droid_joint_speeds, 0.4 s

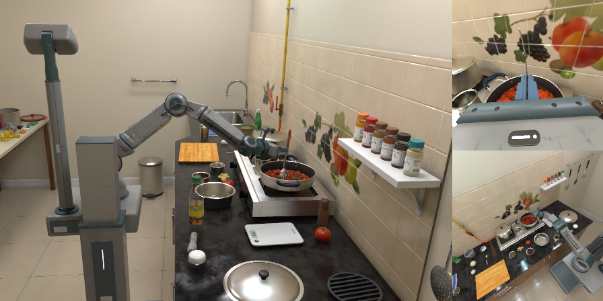R joints 79 47 -26 81 130 45 55, 105 -794 306, 40 -89 -21, -91 -41 0, 1. Torso joints 581. Base. Camera -1566 -271 861, 94 -14 -31, -14 -99 3

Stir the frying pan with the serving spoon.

[0.10, 0.53, 0.07, -1.14, -0.43, -0.40, 0.73, 1.00, 0.000, 0.000, 0.000, -0.002]
